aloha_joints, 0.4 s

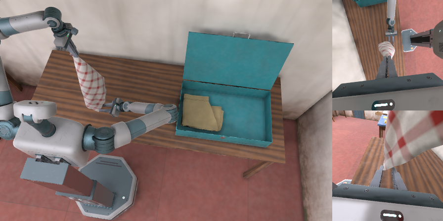R joints 59 46 -108 111 113 -8 -65, 449 -25 942, 7 86 -50, 100 -8 0, 32. L joints 133 18 -95 91 132 -93 -17, 497 4 1502, 0 -8 -100, -100 3 0, 4. Torso joints 897. Base. Camera -274 -590 2601, 42 5 -91, 14 -99 1
[2.320, 0.310, -1.653, 1.588, 2.305, -1.624, -0.297, 0.03, 1.033, 0.806, -1.881, 1.938, 1.980, -0.131, -1.141, 0.25, 0.897, 0.000, 0.000, 0.000]

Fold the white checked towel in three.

[2.320, 0.310, -1.653, 1.588, 2.305, -1.625, -0.297, 0.05, 1.053, 0.809, -1.897, 1.951, 1.974, -0.123, -1.122, 0.15, 0.897, 0.000, 0.000, 0.000]
